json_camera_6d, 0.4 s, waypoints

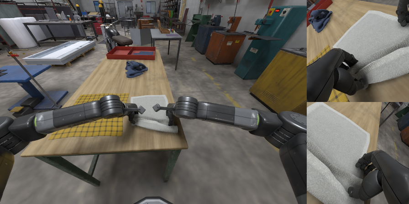R 87 94 567, -7 74 67, 1 -67 74, 55, tips 15 13 124, 21 82 125, 4 84 125, -12 77 121, -28 80 109. L -103 96 564, 7 75 66, -15 66 -74, 25, tips 15 -29 123, 21 -67 125, 4 -72 125, -12 -65 121, -27 -67 109. Base. Camera 1268, 0 -74 -67
{"right": {"position": [0.087, 0.094, 0.567], "rotation": [-0.997, -0.060, -0.044, 0.007, -0.670, 0.742], "gripper": 0.055, "thumb": [0.015, 0.013, 0.124], "index": [0.021, 0.082, 0.125], "middle": [0.004, 0.084, 0.125], "ring": [-0.012, 0.077, 0.121], "little": [-0.028, 0.080, 0.109]}, "left": {"position": [-0.103, 0.096, 0.564], "rotation": [0.986, 0.044, -0.163, -0.151, 0.658, -0.737], "gripper": 0.025, "thumb": [0.015, -0.029, 0.123], "index": [0.021, -0.067, 0.125], "middle": [0.004, -0.072, 0.125], "ring": [-0.012, -0.065, 0.121], "little": [-0.027, -0.067, 0.109]}, "base": [0.000, 0.000, 0.000]}

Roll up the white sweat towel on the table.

{"right": {"position": [0.087, 0.097, 0.568], "rotation": [-0.997, -0.060, -0.043, 0.008, -0.665, 0.747], "gripper": 0.054, "thumb": [0.015, 0.013, 0.125], "index": [0.021, 0.083, 0.125], "middle": [0.004, 0.082, 0.125], "ring": [-0.012, 0.078, 0.121], "little": [-0.028, 0.079, 0.109]}, "left": {"position": [-0.103, 0.098, 0.565], "rotation": [0.986, 0.045, -0.162, -0.151, 0.657, -0.739], "gripper": 0.075, "thumb": [0.011, 0.000, 0.124], "index": [0.021, -0.091, 0.126], "middle": [0.004, -0.092, 0.126], "ring": [-0.012, -0.087, 0.123], "little": [-0.025, -0.082, 0.110]}, "base": [0.000, 0.000, 0.000]}
